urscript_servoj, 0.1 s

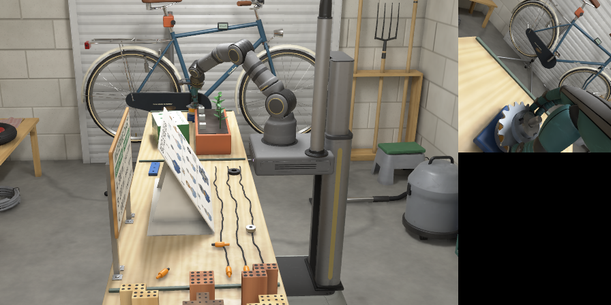R joints 30 38 -22 83 -21 36 59, 405 -439 79, 0 0 -100, 1 -100 0, 53, tips 13 7 104, 20 72 105, 6 72 105. Torso joints 522. Base. Camera 387 2122 766, -5 -94 -34, -100 6 0
servoj([0.5184, 0.6586, -0.3810, 1.4420, -0.3616, 0.6336, 1.0344])
rq_move(89)
set_thumb([0.013, 0.007, 0.104])
set_index([0.020, 0.072, 0.105])
set_middle([0.006, 0.072, 0.105])
set_torso([0.522])
set_base([0.000, 0.000, 0.0000])

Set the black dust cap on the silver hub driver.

servoj([0.5196, 0.6548, -0.3790, 1.4346, -0.3597, 0.6438, 1.0293])
rq_move(87)
set_thumb([0.013, 0.006, 0.104])
set_index([0.020, 0.073, 0.105])
set_middle([0.005, 0.073, 0.105])
